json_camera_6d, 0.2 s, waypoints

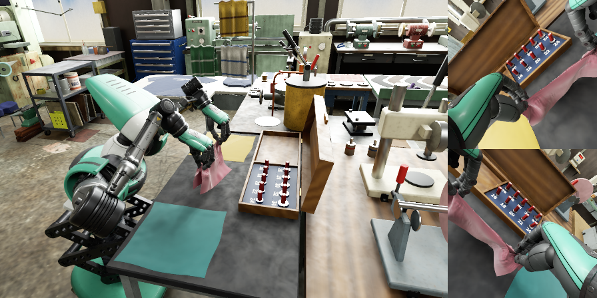R -68 51 922, 4 88 48, 100 0 -9, 0, tips 14 37 125, 23 50 125, 7 52 126, -10 42 56, -22 42 51. L -21 -33 1076, 4 89 46, -91 -16 38, 0, tips 16 -48 121, 23 -57 126, 5 -55 125, -10 -43 56, -22 -42 51. Base. Camera 606, -3 -88 -47
{"right": {"position": [-0.068, 0.051, 0.922], "rotation": [0.076, -0.478, 0.875, 0.996, 0.000, -0.087], "gripper": 0.000, "thumb": [0.014, 0.037, 0.125], "index": [0.023, 0.050, 0.125], "middle": [0.007, 0.052, 0.126], "ring": [-0.010, 0.042, 0.056], "little": [-0.022, 0.042, 0.051]}, "left": {"position": [-0.021, -0.033, 1.076], "rotation": [-0.410, 0.436, -0.801, -0.912, -0.161, 0.378], "gripper": 0.000, "thumb": [0.016, -0.048, 0.121], "index": [0.023, -0.057, 0.126], "middle": [0.005, -0.055, 0.125], "ring": [-0.010, -0.043, 0.056], "little": [-0.022, -0.042, 0.051]}, "base": [0.000, 0.000, 0.000]}

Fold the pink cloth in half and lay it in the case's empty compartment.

{"right": {"position": [-0.066, 0.039, 0.915], "rotation": [0.076, -0.478, 0.875, 0.996, -0.002, -0.088], "gripper": 0.000, "thumb": [0.021, 0.081, 0.100], "index": [0.018, 0.030, 0.115], "middle": [0.004, 0.029, 0.113], "ring": [-0.011, 0.043, 0.056], "little": [-0.021, 0.042, 0.051]}, "left": {"position": [-0.021, -0.045, 1.069], "rotation": [-0.409, 0.436, -0.801, -0.912, -0.160, 0.378], "gripper": 0.000, "thumb": [0.020, -0.077, 0.103], "index": [0.019, -0.034, 0.115], "middle": [0.005, -0.037, 0.114], "ring": [-0.010, -0.043, 0.056], "little": [-0.021, -0.042, 0.051]}, "base": [0.000, 0.000, 0.000]}
